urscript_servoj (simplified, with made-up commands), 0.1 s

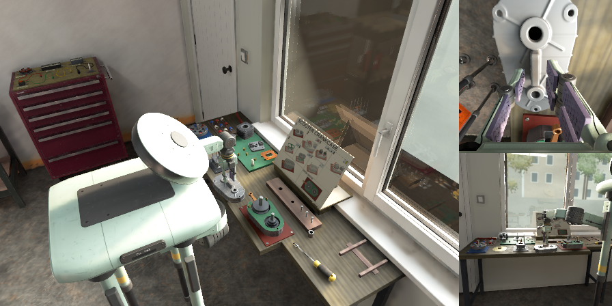R joints -109 103 91 103 77 86 -89, 496 417 78, 0 0 -100, 100 9 0, 30. Torso joints 590. Base. Camera -6 -764 1209, 32 73 -60, 90 -43 -4
servoj([-1.9099, 1.8035, 1.5913, 1.8037, 1.3450, 1.4995, -1.5452])
rq_move(190)
set_torso([0.590])
set_base([0.000, 0.000, 0.0000])

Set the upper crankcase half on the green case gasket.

servoj([-1.9092, 1.7724, 1.6092, 1.8126, 1.3802, 1.4875, -1.5530])
set_torso([0.591])
